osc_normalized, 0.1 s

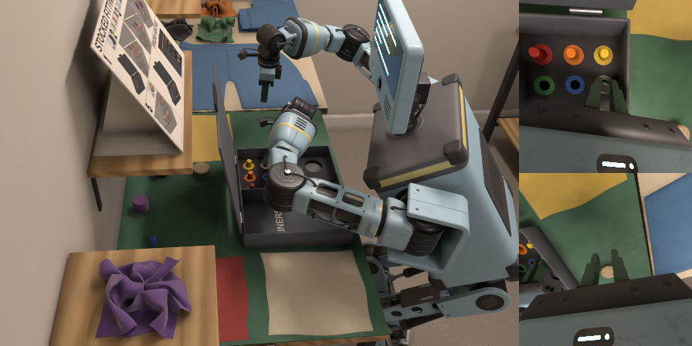R 586 -268 141, 6 1 -100, 20 -98 0, 22. L 527 -73 46, 43 5 -90, 12 -99 0, 15. Base. Camera 284 1167 1126, 15 -73 -67, -97 -24 3

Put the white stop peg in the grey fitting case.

[0.000, 0.000, 0.000, 0.000, 0.000, 0.000, 0.60, 0.000, 0.001, -0.013, 0.000, 0.000, 0.000, 0.83, 0.000, 0.000, 0.000]
